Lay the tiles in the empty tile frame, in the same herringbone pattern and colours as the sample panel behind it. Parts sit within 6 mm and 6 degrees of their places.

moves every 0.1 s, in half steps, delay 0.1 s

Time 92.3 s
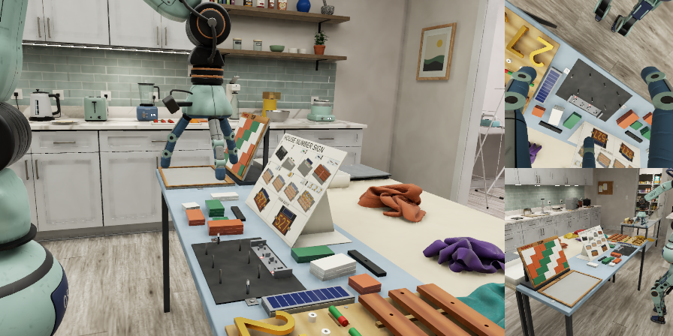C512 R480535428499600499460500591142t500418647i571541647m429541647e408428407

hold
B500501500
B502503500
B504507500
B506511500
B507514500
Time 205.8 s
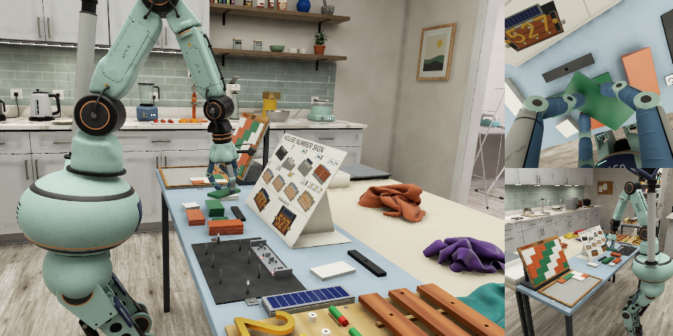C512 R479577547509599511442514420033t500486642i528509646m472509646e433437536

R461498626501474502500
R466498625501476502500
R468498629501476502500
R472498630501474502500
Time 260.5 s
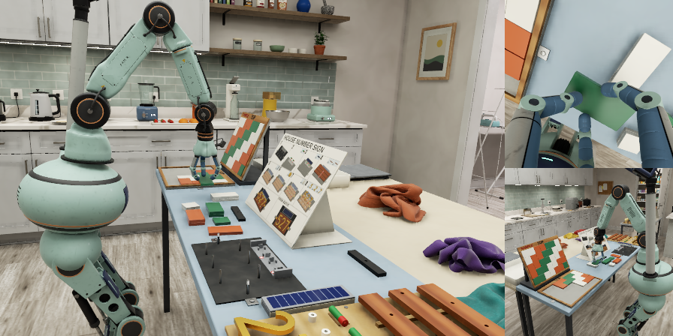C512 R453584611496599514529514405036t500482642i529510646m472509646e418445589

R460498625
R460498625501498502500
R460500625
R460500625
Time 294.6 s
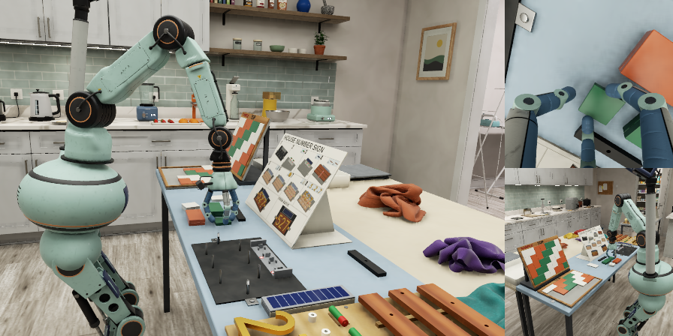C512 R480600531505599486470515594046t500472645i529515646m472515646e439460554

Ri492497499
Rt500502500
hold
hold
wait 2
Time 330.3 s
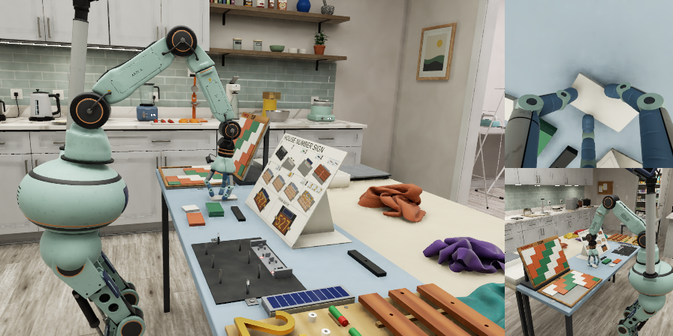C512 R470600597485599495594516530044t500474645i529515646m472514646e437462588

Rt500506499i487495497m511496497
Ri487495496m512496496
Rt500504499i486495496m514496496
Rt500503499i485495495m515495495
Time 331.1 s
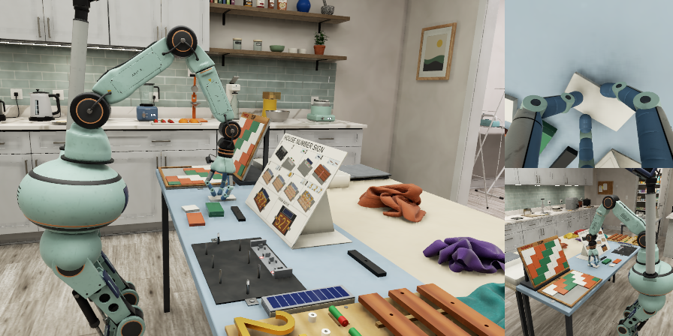C512 R470600597485599495594516530035t500483643i527509646m471510646e438462588

R498488501i481496493m519496493
R492468509
R482446522
R464440545
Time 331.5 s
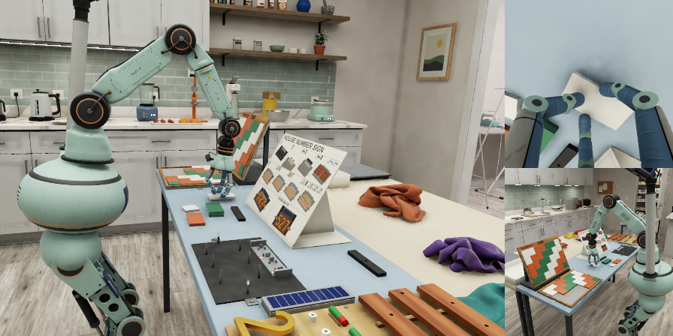C512 R470597598485599495594516530033t500485642i528508646m472509646e435460588

R446448570
R432466588
R427484595
R425496596
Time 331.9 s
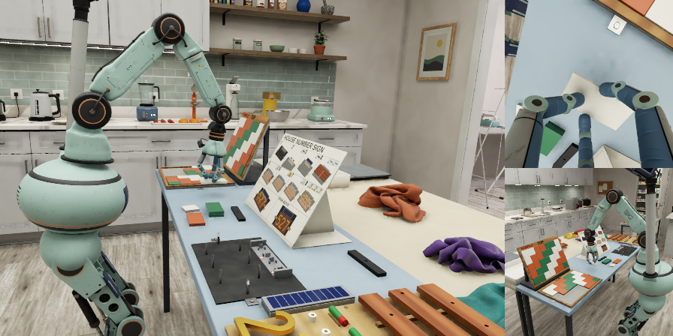C512 R457585615486599495594515530033t500485642i528508646m472509646e422450596

R425500596
R426500598503498500500
R425500596
R425500596
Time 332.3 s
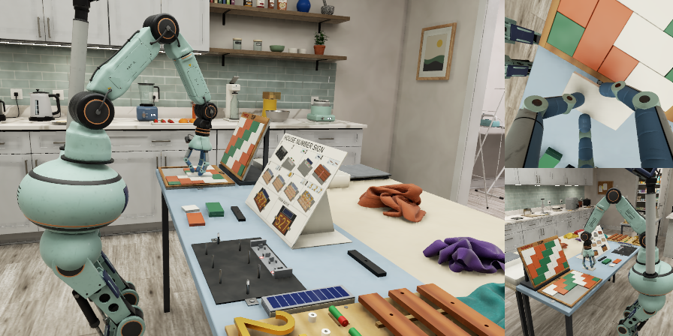C512 R440585636486599495594515531033t500485642i528508646m472509646e414450606

R426500598
R426508598
R424518597
R429526591
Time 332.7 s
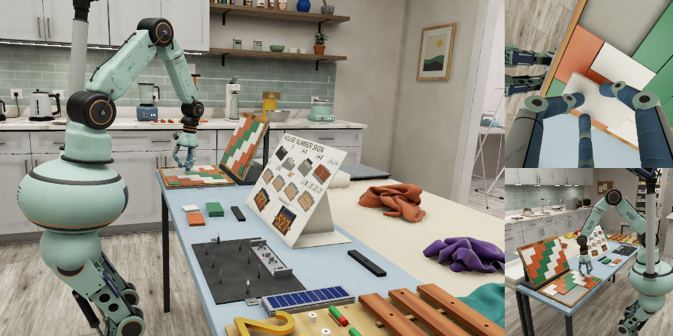C512 R424586657486599495594515531033t500485642i528508646m472509646e407453618

R433532587
R452528565
R471518538501498502500
R488508517
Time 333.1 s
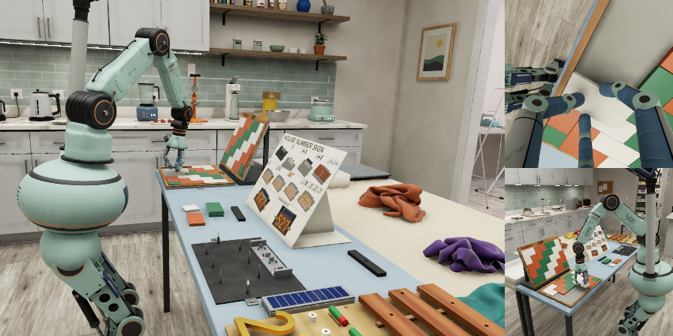C512 R411593673486599494594515531033t500485642i528508646m472509646e402460628

hold
hold
hold
hold
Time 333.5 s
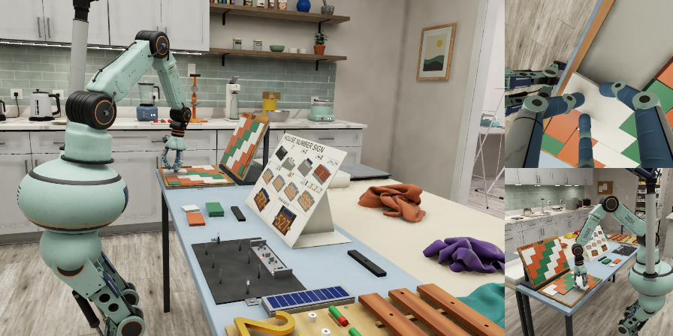C512 R410593674486599495594515532033t500485642i528508646m472509646e402460628

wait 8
R500504500502502499500
R503510500500504497500
R503512500500504497500
R500510500
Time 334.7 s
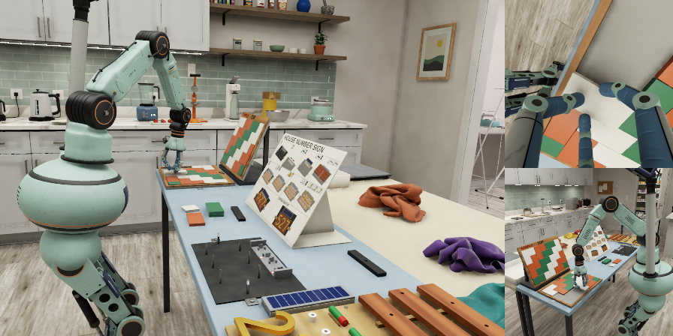C512 R411595674487599495594514530033t500485642i528508646m472509646e403461629

R499510498
R502508499
R503504498
R504502495
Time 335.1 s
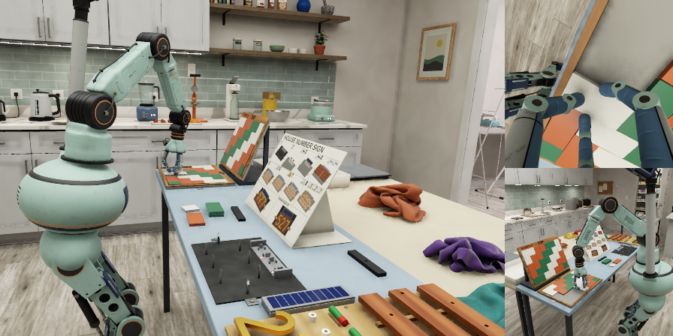C512 R411597674487599496595514530033t500485642i528508646m472509646e403462630

R502500496
hold
hold
hold
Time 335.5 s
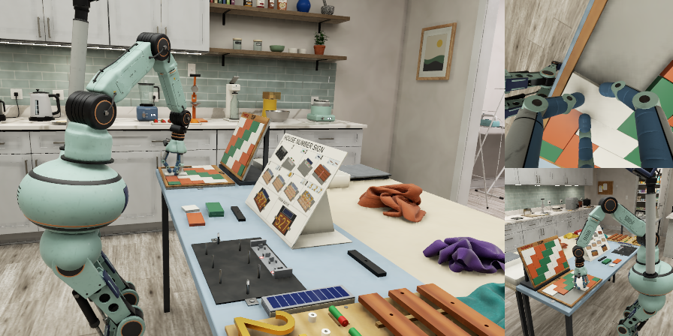C512 R411597674487599496594514530033t500485642i528508646m472509646e403462629

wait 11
R499498498t500498500i483497494m516497494
R497498500t500484504i496505499m504504499
R497494500t500468505i512514501m488514501
R499488496t500466503i519518500m481515500
R508472481500508500500i520515500m481514500
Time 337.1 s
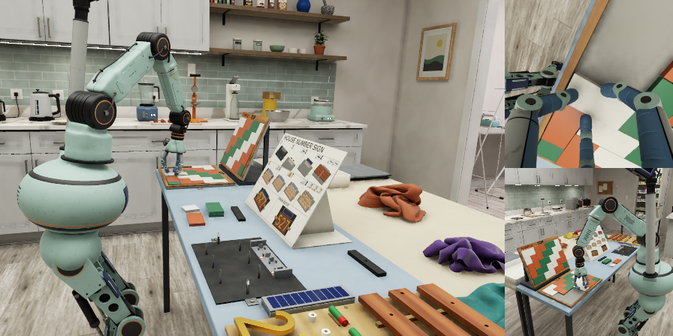C512 R411596673487599496595514530057t500462647i532516647m468517647e403461629

R521458461500516500500t500489499i511508499m489508499
R537452431498528501500m496504500
R551458402498540501500i501501500
R561472387500548500500
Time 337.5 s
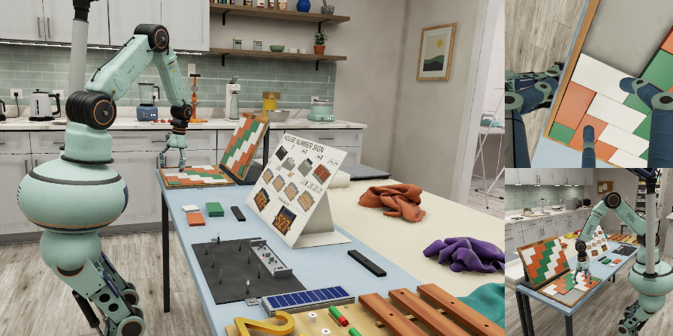C512 R417587662486599498598514514092t500446646i547527646m453527647e405451616

R566486380500550500500
R564496380498550501500
R562500381498550501500
R563502383498550501500
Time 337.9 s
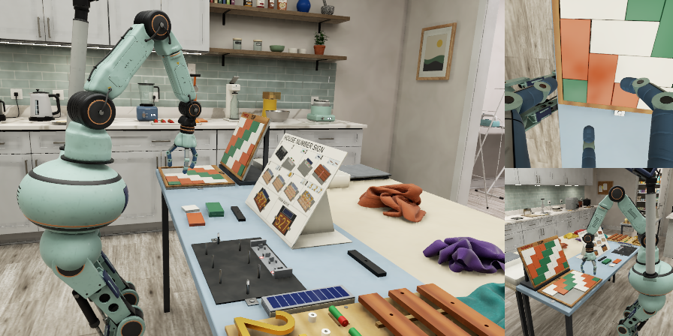C512 R429584639486599503597515481093t500446646i547527647m453527647e410446604

R565502381498550501500
R565502378498550501500
R565502378499550498500
R564504380499550498500
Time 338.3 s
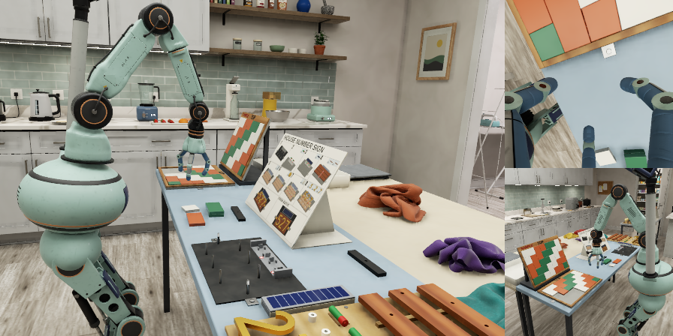C512 R444584610487599510580516442093t500446646i547527647m453527647e418444586

R565508378497550500500
R565518381497550500500
R565530381500550500500
R560538388500546500500
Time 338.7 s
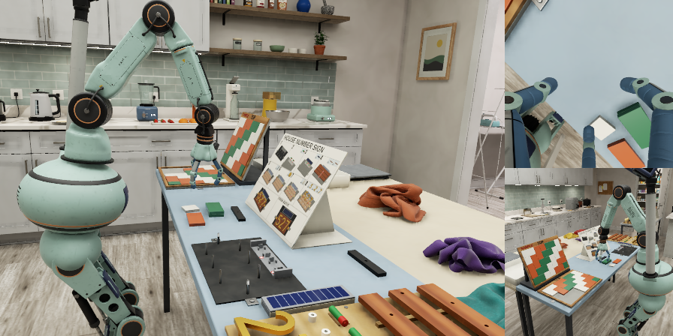C512 R458587584491599514552516416093t500446646i547527647m453527647e426447572

R554538400497540500500
R535526435497526500500
R520516464499516498500
R507508487
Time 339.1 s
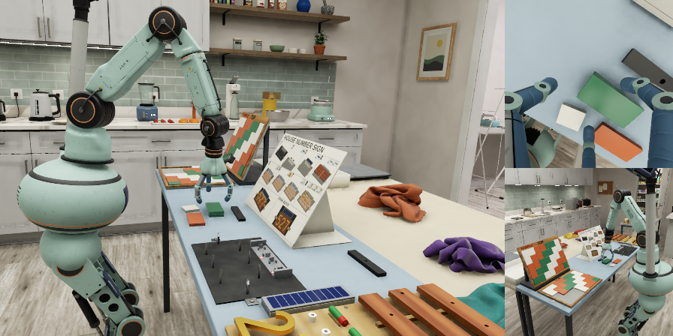C512 R468593566495599516529517406093t500446646i547527647m453527647e433453563

R503502498
hold
hold
R501510502500502500500t500506500i495497500m505497500
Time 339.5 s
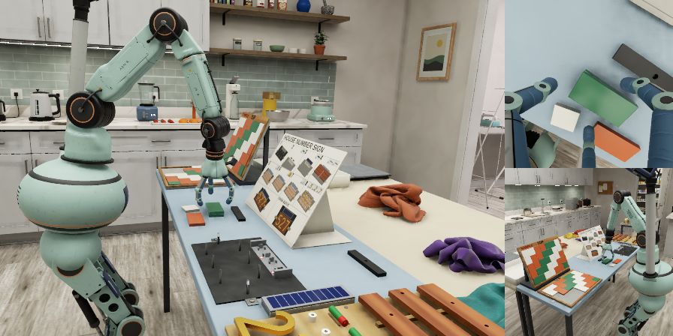C512 R468594565496599515528516405093t500446646i547527647m453527647e433453563

R501518502498504501500t500513500i490494500m510494500
R503516500i490494500m510494500
R501510502500502500500t500512500i490494500m510494500
Rt500511500i490494500m511494500
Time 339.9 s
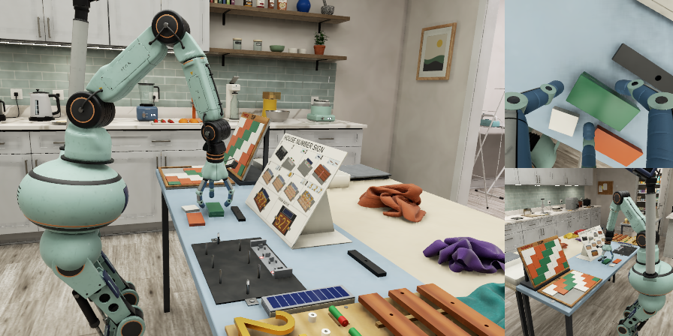C512 R469597565495599515526516405071t500458646i538522647m462522647e435455563

R500502500t500511500i490494500m511494500
Rt500511500i489494500m511494500
Rt500511500i489494500
Rt500500499i498499499m503498499
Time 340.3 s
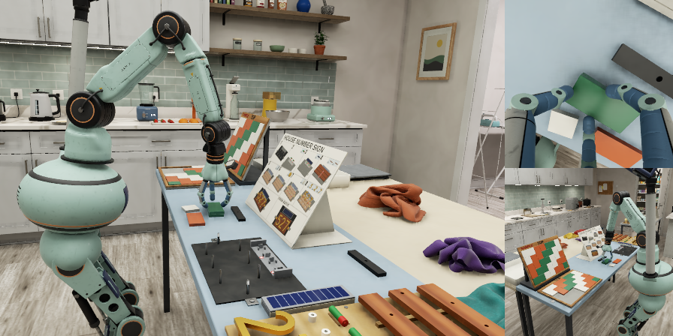C512 R469597565496599515525516404046t500472646i528516647m471516648e436455563

Rt500500499i494497497m508496497
Rt500500498i493497496m509496496
Rt500503499i491496497m509496497
Rt500503499i490497497m510496497
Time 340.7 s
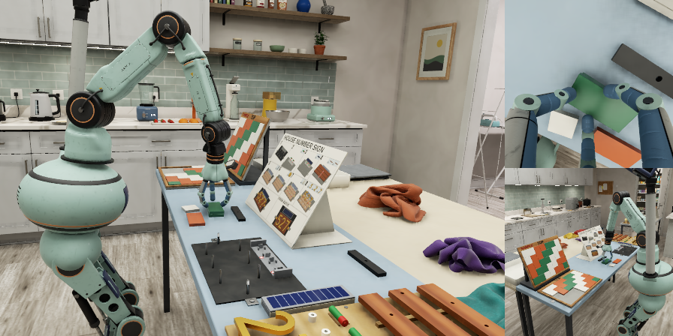C512 R469597565496599515525516404043t500474645i528514646m472513647e436456563

Rt500503499i489496496m511497496
Rt500503499i488496496m513496496
Rt500503499i487496495m514496495
Rt500503499i485496495m515496495
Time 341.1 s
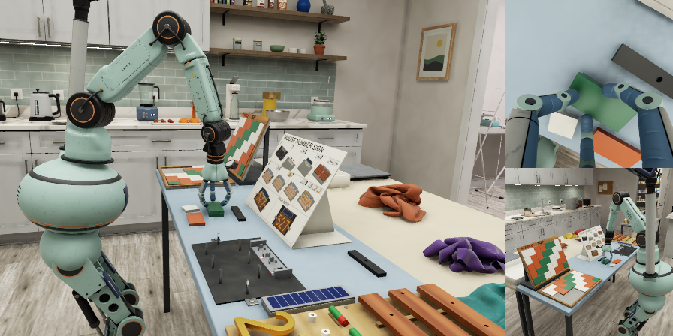C512 R469597565496599515525516405039t500478644i528512646m472511646e436456563

Ri484495494m516496494
R500498500t500502499m516496494
R500494500m516496494
R496484505
R490468520
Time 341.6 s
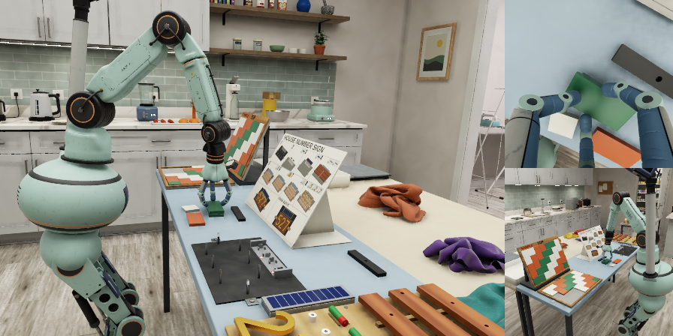C512 R469596565496599515525516404037t500480643i529510646m472510646e435454564

R480456543
R468450576
R456454600500498500500
R452470611
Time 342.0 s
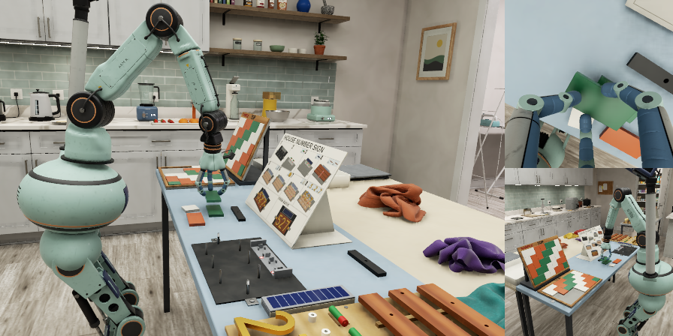C512 R463587578496599515525515404037t500480642i529510646m472510646e424446572

R450486615
R448494619501498502500
R449498620
R449500620
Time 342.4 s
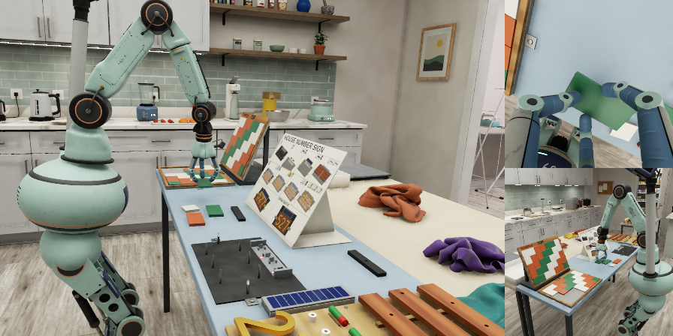C512 R453584603496599514527515405037t500480642i529510646m472510646e417443584

R448498619503498500500
R450498618
R450500618500498500500
R451500619
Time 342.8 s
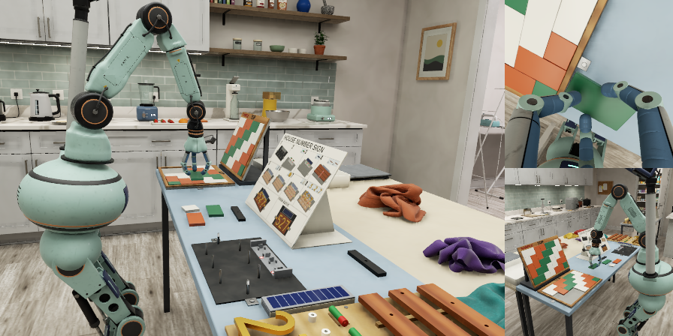C512 R441584629496599514528515405037t500480642i529510646m472510646e412444597

R450498622501498502500
R450498618
R448500619503498500500
R450504618
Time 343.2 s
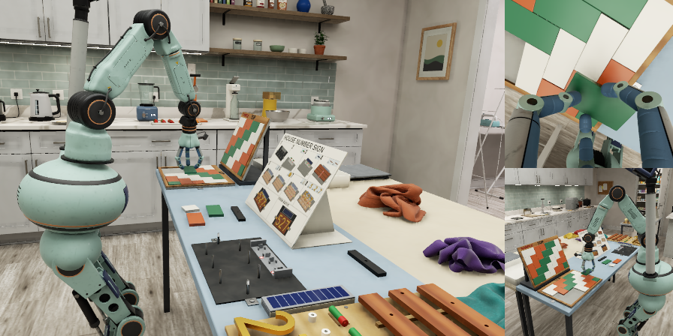C512 R430584655496599513529514405037t500480642i529510646m472510646e407447610

R451510619501498502500
R449520620
R451530616
R455534606502498499500
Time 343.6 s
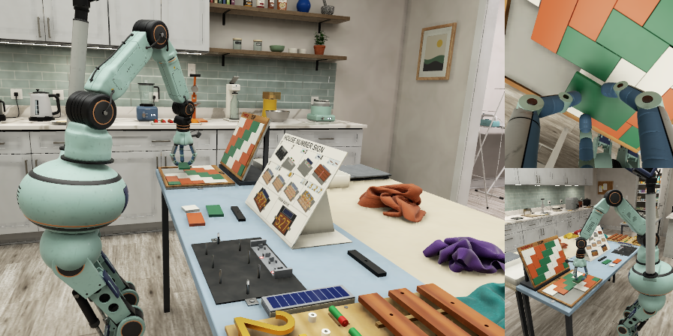C512 R419587680495599513531514406037t500480642i529510646m472510646e402457625

R462532591
R475520560
R488510530
R497502510
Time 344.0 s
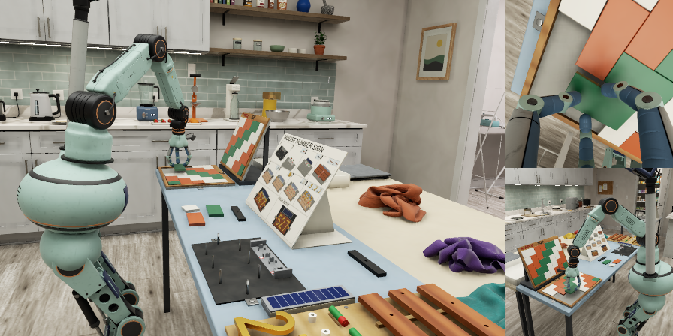C512 R412593696496599513531514406037t500480642i529510646m472510646e399464633

hold
hold
hold
hold
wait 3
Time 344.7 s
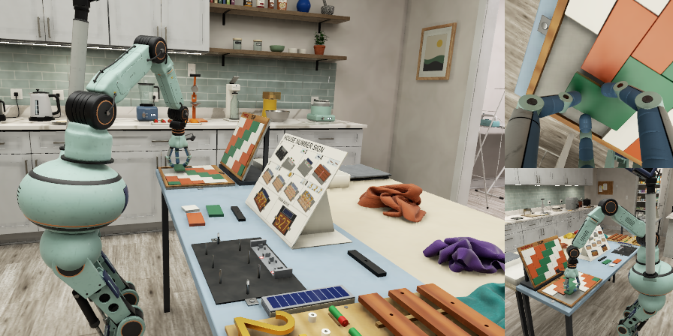C512 R412593698496599514531514406037t500480642i529510646m472510646e399465634

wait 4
R500504500498498501500
R501510502
R501512502498498501500
R500510500
R500512500
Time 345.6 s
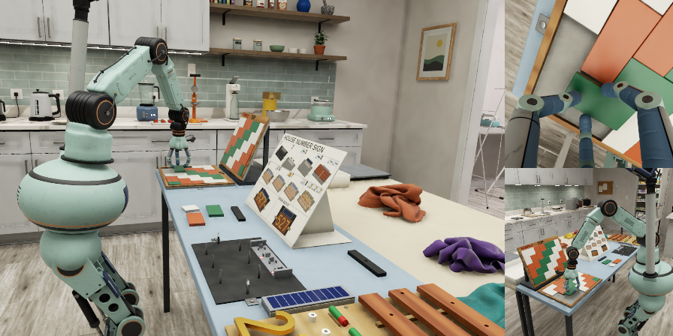C512 R412595698495599513533514406037t500480642i529510646m472510646e400467635

R502510499
R503506498
R506502498
hold
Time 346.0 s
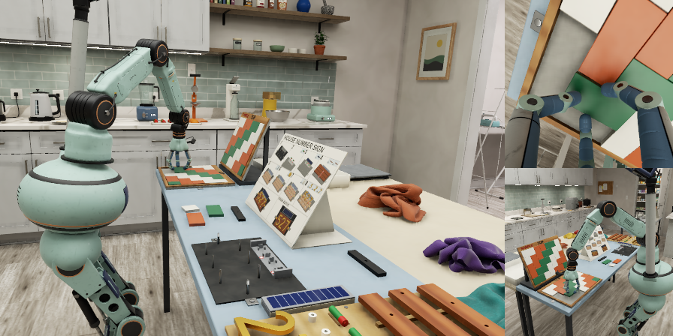C512 R413597698495599513533514406037t500480642i529510646m472510646e400468635

R500500500
R500500500
hold
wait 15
R500498503t500498501i487496496m513496496
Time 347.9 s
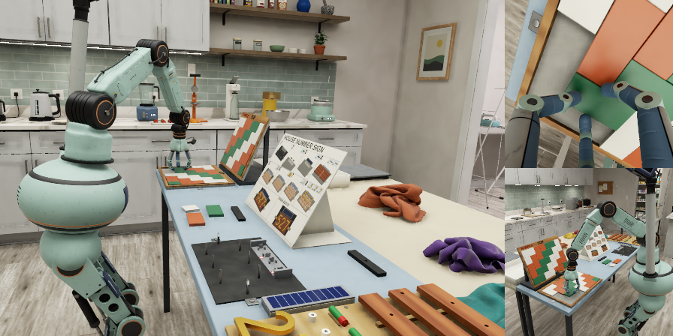C512 R413597698495599513533514406037t500480642i528510646m472510646e400468636

Rt500486503i499503499m501503499
R498494501t500472504i513511501m486512501
R500488497t500470503i520515501m480515501
R504472482t500479501i517515501m482514501
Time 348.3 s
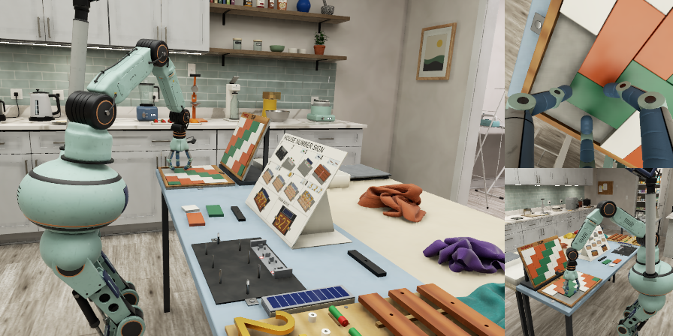C512 R413596698495599513533514406070t500455647i538518647m462519647e400467635

R511456461i509509500m491508500
R520448428
R527450398
R534466380500500500500
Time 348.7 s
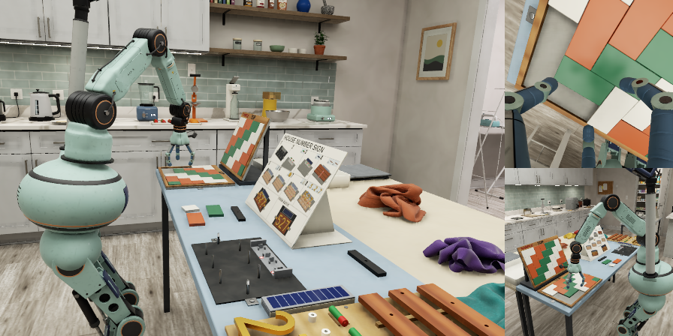C512 R417585683495599513533514407092t500446647i546527647m454526647e401455623

R534484377500502500500
R536494376
R534500377
R536502376
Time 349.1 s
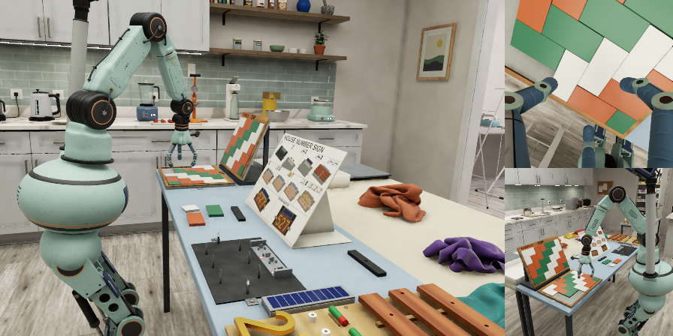C512 R424583656495599514532515406092t500446647i546527647m453526647e404446608

R536502373
R534502375499502498500
R534502377
R536502376
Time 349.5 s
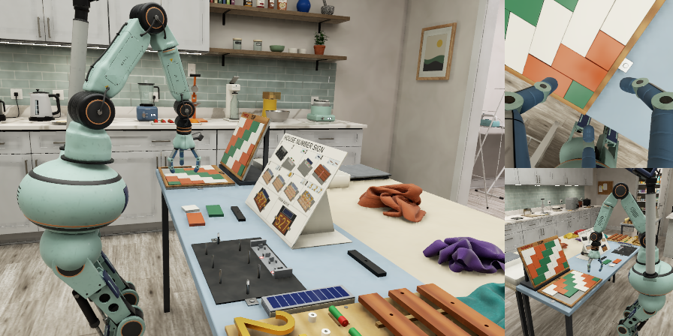C512 R432583629495599515531515406092t500446647i547527647m453526647e408441595

R536502376
R537502375
R536504376498502501500
R536504373
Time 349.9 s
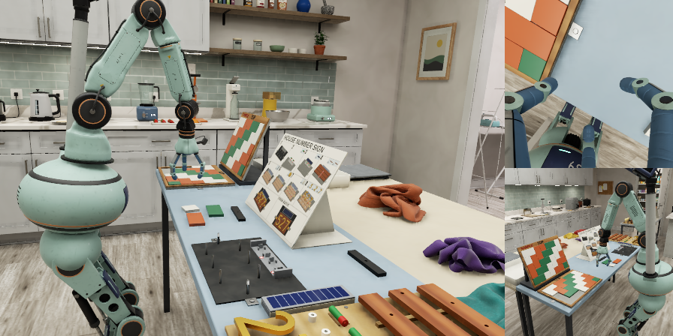C512 R439583601495599515530516406092t500446647i547527647m453526647e412439582

R536502373
R537506375
R536514376
R536528373497502500500
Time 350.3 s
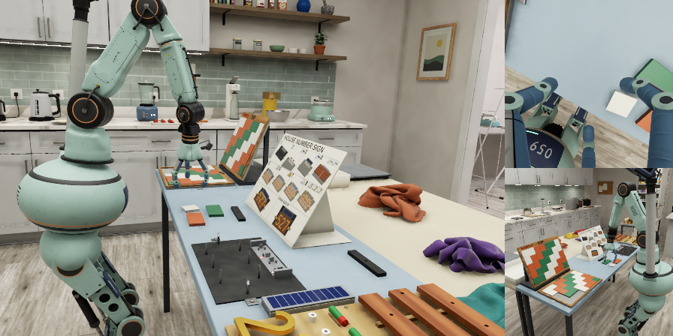C512 R446584578495599516530517406092t500446647i547527647m453526647e416440572

R537542375
R535550382
R530548395499500498500
R520534431
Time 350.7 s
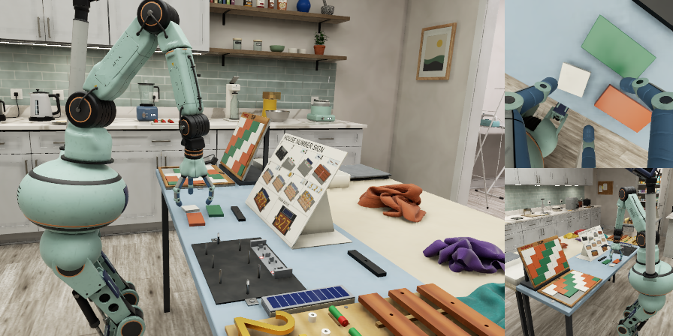C512 R454594549495599516529517406092t500446647i547527647m453526647e429450554

R510518464
R506508485
hold
hold
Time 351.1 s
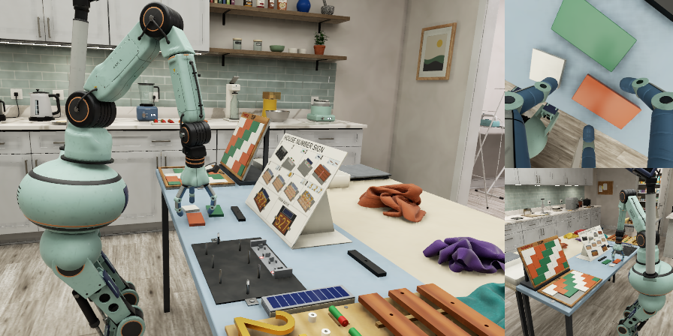C512 R455596544495599516529516406092t500446647i547527647m453527647e431452550

hold
R502510496497504500500t500506500i495497500m505497500
R503520490497506500500t500512500i490494500m510494500
R504518492500506500500t500512500i490494500m510494500
R502512496t500512500i490494500m510494500
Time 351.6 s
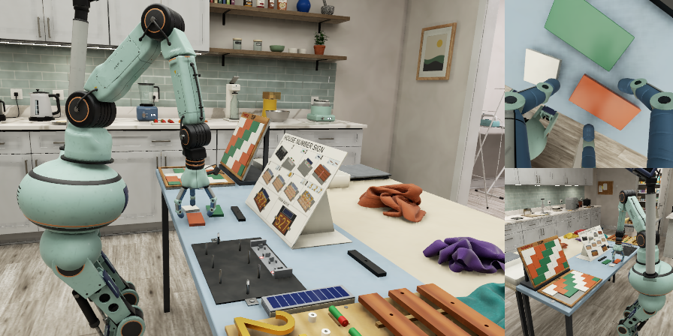C512 R455598543496599514527515405082t500451647i542525647m458524647e432454550

Rt500512500i490494500m511494500
Rt500512500i489494500m511494500
R500500500t500512500i489494500m511494500
Rt500511500m501500500
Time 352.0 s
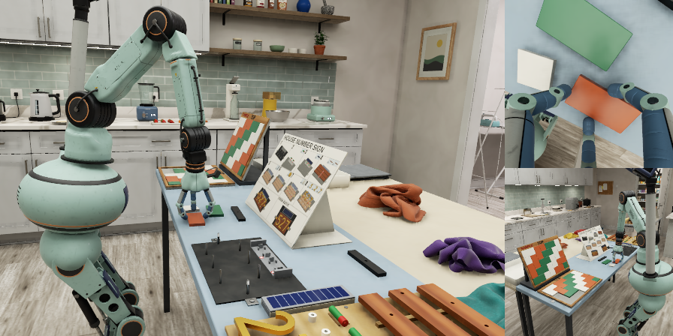C512 R455600543496599515525515404050t500469647i529517647m470516647e433455549

Rt500501499i496498498m505498498
Rt500500498i493497496m508497496
Ri494497497
Rt500505499i490496498m511495498
